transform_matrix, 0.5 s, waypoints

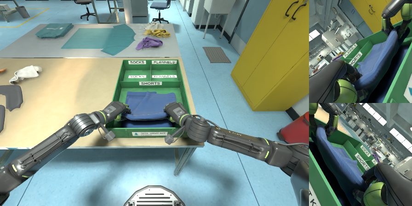R 464 -69 890, 40 9 -91, 79 46 40, 3, tips 21 43 123, 20 62 126, 4 58 125, -13 55 121, -27 57 109. L 466 142 887, 33 -22 -92, -76 52 -39, 7, tips 17 -38 124, 21 -61 126, 4 -57 125, -12 -58 122, -28 -60 109. Base. Head 0 50. Camera 100 1 1423, 64 0 -77, 0 -100 0
right matrix: -0.459 0.793 0.401 0.464 0.882 0.463 0.094 -0.069 -0.111 0.396 -0.911 0.890; gripper: 0.003; thumb: 0.021 0.043 0.123; index: 0.020 0.062 0.126; middle: 0.004 0.058 0.125; ring: -0.013 0.055 0.121; little: -0.027 0.057 0.109
left matrix: -0.565 -0.758 0.325 0.466 -0.825 0.521 -0.218 0.142 -0.004 -0.391 -0.920 0.887; gripper: 0.007; thumb: 0.017 -0.038 0.124; index: 0.021 -0.061 0.126; middle: 0.004 -0.057 0.125; ring: -0.012 -0.058 0.122; little: -0.028 -0.060 0.109
base: 0.000 0.000 0.000
head: 0.001 0.872

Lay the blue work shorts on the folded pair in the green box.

right matrix: -0.459 0.793 0.401 0.464 0.881 0.463 0.095 -0.069 -0.110 0.397 -0.911 0.891; gripper: 0.019; thumb: 0.013 0.028 0.125; index: 0.021 0.063 0.125; middle: 0.004 0.063 0.125; ring: -0.013 0.064 0.121; little: -0.027 0.065 0.109
left matrix: -0.566 -0.758 0.325 0.465 -0.825 0.522 -0.219 0.141 -0.004 -0.392 -0.920 0.888; gripper: 0.017; thumb: 0.015 -0.031 0.125; index: 0.021 -0.062 0.125; middle: 0.004 -0.063 0.125; ring: -0.012 -0.063 0.122; little: -0.028 -0.065 0.109
